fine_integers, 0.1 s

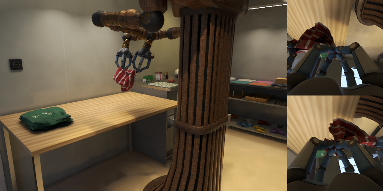R 659 -17 1160, -17 34 -92, -68 64 36, 13, tips 0 -18 175, 12 1 173, 1 15 173, -13 0 172. L 474 -21 1160, 16 35 -92, -67 -65 -36, 6, tips 0 14 173, 12 1 172, 0 -12 173, -15 1 174. Base. Camera -684 1085 1319, 69 -69 -22, -71 -70 0
65923,-1676,116046,11817,-28188,-6077,1321,0,-1774,17463,1152,61,17255,67,1507,17276,-1253,-5,17215,47392,-2059,116022,-25440,10376,-305,609,0,1378,17330,1211,113,17240,11,-1191,17287,-1472,55,17388,0,0,0

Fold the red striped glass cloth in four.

65832,-1750,117389,11799,-28163,-6494,7,0,439,15950,-1735,-5,14896,42,-1655,14900,1629,-31,14962,47311,-2132,117482,-25188,10299,-210,0,0,-545,15953,-1892,12,14902,-4,1802,14880,1844,29,14846,6,9,2
